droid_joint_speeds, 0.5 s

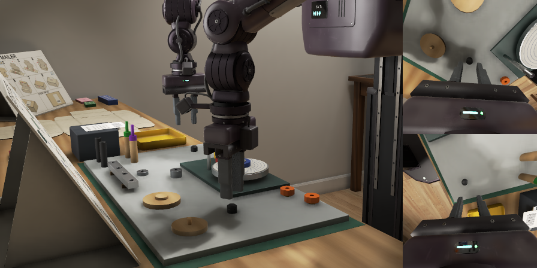R joints 108 60 -124 120 -69 -1 68, 395 -261 93, 0 0 -100, 98 -18 0, 32. L joints 101 35 -123 95 -62 6 94, 493 189 57, 0 -1 -100, -81 -58 1, 32. Torso joints 697. Base. Camera 861 902 342, -39 -89 -23, -91 41 -3

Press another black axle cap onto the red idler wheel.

[0.00, 0.00, 0.00, 0.00, 0.00, 0.00, 0.00, 0.71, -0.04, -0.01, -0.01, -0.04, 0.03, -0.02, -0.02, 0.71, 0.000, 0.000, 0.000, 0.000]
